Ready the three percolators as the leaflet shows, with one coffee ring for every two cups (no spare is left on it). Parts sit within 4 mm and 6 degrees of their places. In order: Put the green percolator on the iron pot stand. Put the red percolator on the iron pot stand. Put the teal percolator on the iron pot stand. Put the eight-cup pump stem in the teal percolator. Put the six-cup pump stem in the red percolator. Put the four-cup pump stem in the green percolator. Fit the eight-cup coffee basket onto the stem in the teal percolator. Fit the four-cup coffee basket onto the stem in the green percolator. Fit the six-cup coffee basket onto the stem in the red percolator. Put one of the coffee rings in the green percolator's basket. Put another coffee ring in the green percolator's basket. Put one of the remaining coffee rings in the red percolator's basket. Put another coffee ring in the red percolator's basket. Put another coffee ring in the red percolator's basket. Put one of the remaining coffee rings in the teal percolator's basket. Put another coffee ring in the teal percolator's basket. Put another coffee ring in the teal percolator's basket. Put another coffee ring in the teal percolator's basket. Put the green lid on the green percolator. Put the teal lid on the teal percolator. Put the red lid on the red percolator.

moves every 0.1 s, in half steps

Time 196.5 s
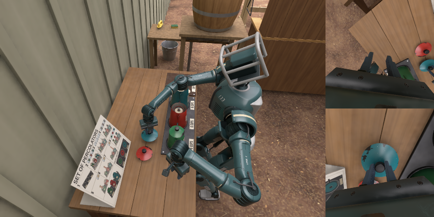C546 R479768448500600500594500535027e531701503 L519725355500600500440501580038e582691321

R520444534
R527436548
R534432558
R537430563
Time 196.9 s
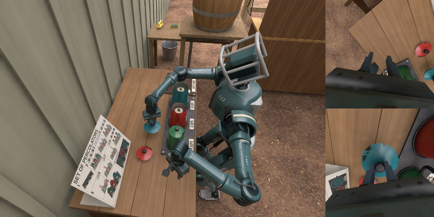C546 R485753458499600500594501535027e530693519 L519725355500600500440500580038e582691321

R538428564
R538426564
R537430563
R538432566
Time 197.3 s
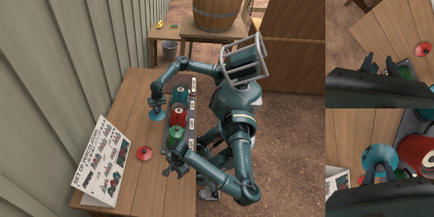C546 R493738472499600500594501535027e534684536 L519725355500600500440500580038e582691321

R541434569
R543438574e538466570
R545446575e545470573
R546452578
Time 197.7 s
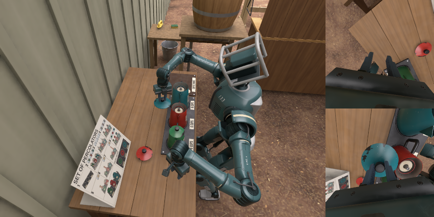C546 R502725488499600500594501535027e542678551 L519725355500600500440500580038e582691321

R548458583
R549468585
R549476585
R549484585
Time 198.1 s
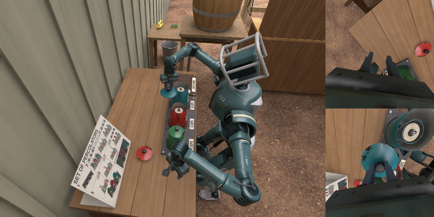C546 R513718506499600500594501535027e555676567 L519725355500600500440500580038e582691321

R548490583
R537496563
R525498543
R513500521
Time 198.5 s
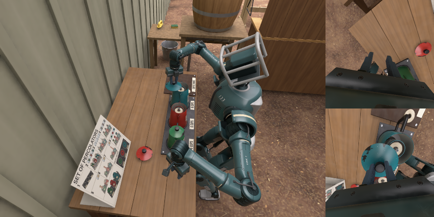C546 R520716519499600500594501535027e567679577 L519725356500600500440500580038e582691321

R503500508
hold
hold
R520504510
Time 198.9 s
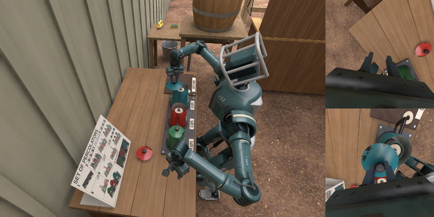C546 R521716521500600501594500535027e568679577 L519725355500600500440501580038e582691321

R541508521
R553512529
R556514528e556510528
R542520520e545508521
